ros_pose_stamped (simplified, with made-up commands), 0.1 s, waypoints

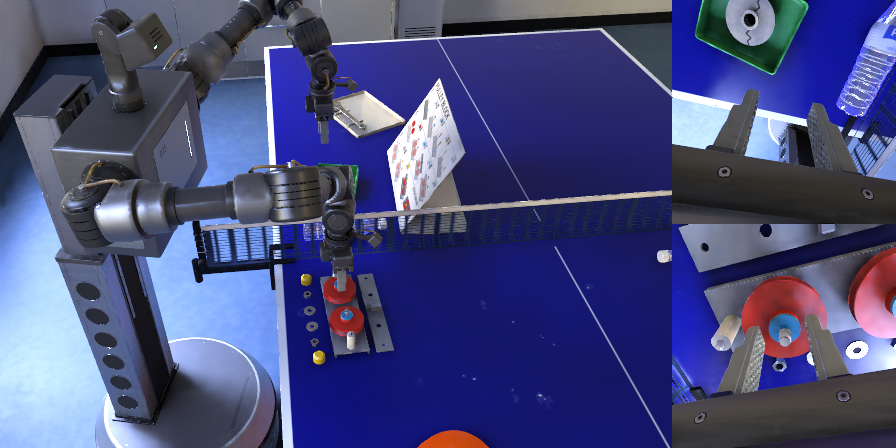R 498 -20 69, 0 0 -100, 28 -96 0, 38. L 400 380 232, 0 0 -100, 26 -96 0, 44. Camera 657 -1144 1160, -11 77 -63, 99 14 -1
right_pose: {position: {x: 0.4979, y: -0.0197, z: 0.0690}, orientation: {x: -0.990, y: -0.143, z: -0.001, w: 0.001}}
right_gripper: {position: 0.0376}
left_pose: {position: {x: 0.3996, y: 0.3802, z: 0.2321}, orientation: {x: -0.991, y: -0.134, z: 0.001, w: 0.000}}
left_gripper: {position: 0.0445}

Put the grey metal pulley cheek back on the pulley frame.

right_pose: {position: {x: 0.5092, y: -0.0239, z: 0.0998}, orientation: {x: -0.990, y: -0.138, z: 0.000, w: 0.000}}
right_gripper: {position: 0.0276}
left_pose: {position: {x: 0.3992, y: 0.3796, z: 0.2324}, orientation: {x: -0.991, y: -0.133, z: 0.000, w: 0.000}}
